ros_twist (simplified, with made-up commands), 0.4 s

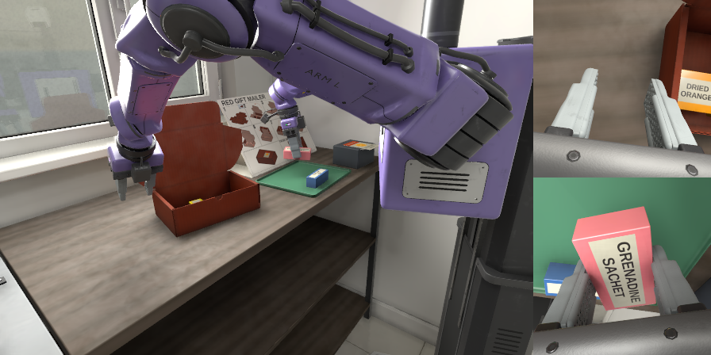R 384 -353 90, -20 -6 -98, 11 -99 3, 51. L 638 144 129, 45 -29 -84, -61 -79 -5, 45. Base. Camera 155 660 382, 30 -89 -35, -95 -31 -4

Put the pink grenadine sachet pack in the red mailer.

right_twist: {linear: {x: 0.060, y: 0.212, z: 0.057}, angular: {x: -0.04, y: -0.23, z: -1.60}}
right_gripper: {position: 0.048}
left_twist: {linear: {x: 0.000, y: 0.000, z: 0.000}, angular: {x: 0.00, y: 0.00, z: 0.00}}
left_gripper: {position: 0.045}
cmd_vel: {linear: {x: 0.000, y: 0.000}, angular: {z: 0.000}}
